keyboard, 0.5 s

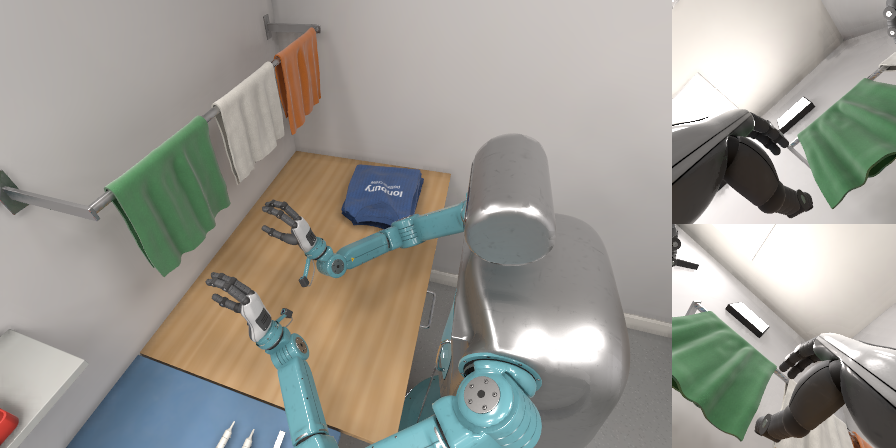R -213 604 655, -92 -28 29, 27 -96 -9, 65, tips 15 7 124, 21 87 125, 4 87 125. L -293 605 442, -89 -28 35, -26 96 10, 65, tips 15 -7 124, 21 -87 126, 4 -86 125. Base. Camera 1730, -4 69 72, 100 6 0

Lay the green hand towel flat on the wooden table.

R> a35 r18 w20 i2 e1 j6 x1 L> a38 r21 w25 i2 q2 j5
